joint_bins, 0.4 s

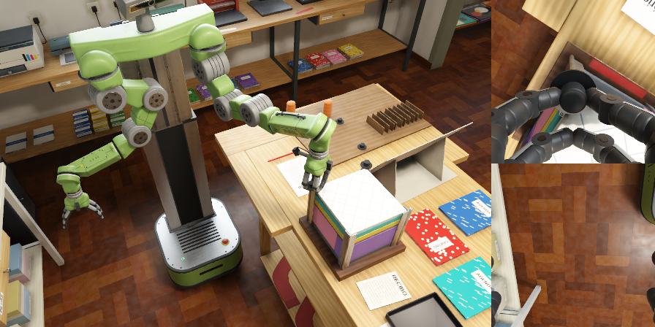R joints 81 -66 90 60 154 90 -17, 128 -473 806, 2 -13 -99, 0 99 -13, 126, tips 18 -74 147, 18 74 147, -18 74 147, -18 -74 147. L joints 16 41 58 15 61 -150 -15, 624 357 1104, 0 2 -100, -50 86 2, 16, tips 18 15 146, 18 -16 146, -18 -6 143, -18 6 143. Torso joints 746. Base. Camera 1333 -159 2070, -67 25 -70, 40 91 -6

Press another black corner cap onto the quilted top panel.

127 128 128 128 127 128 129 255 128 128 128 128 128 128 128 128 128 128 128 128 128 127 122 132 124 133 124 2 128 128 128 128 128 128 128 128 128 128 128 128 128 128 128 128
